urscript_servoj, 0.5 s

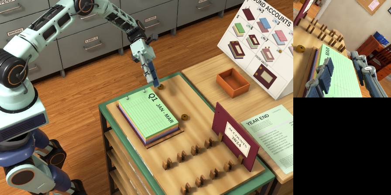R joints -23 73 -14 68 131 -94 88, 537 -107 147, -26 -95 -17, -60 2 80, 40. Torso joints 395. Base. Camera -63 -1075 1285, 34 58 -74, 86 -51 0
servoj([-0.4041, 1.2821, -0.2379, 1.1929, 2.2831, -1.6464, 1.5275])
rq_move(182)
set_torso([0.395])
set_base([0.000, 0.000, 0.0000])

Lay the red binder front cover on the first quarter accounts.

servoj([-0.3082, 1.2960, -0.3291, 1.1298, 2.2083, -1.4507, 1.7812])
set_base([0.000, 0.000, -0.0001])
